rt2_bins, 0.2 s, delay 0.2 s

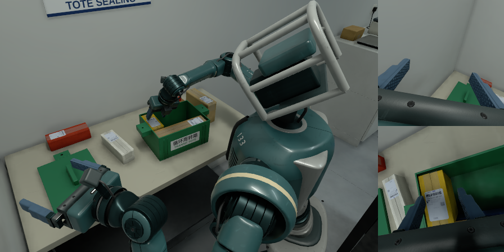R 517 -172 142, 48 -17 -86, -56 -81 -16, 60. L 416 386 358, 100 0 -7, 0 -100 -4, 110. Base. Camera 46 595 763, 31 -74 -60, -91 -41 3

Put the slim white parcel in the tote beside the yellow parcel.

0 128 128 128 128 128 128 116 128 128 128 128 128 128 0 128 128 128
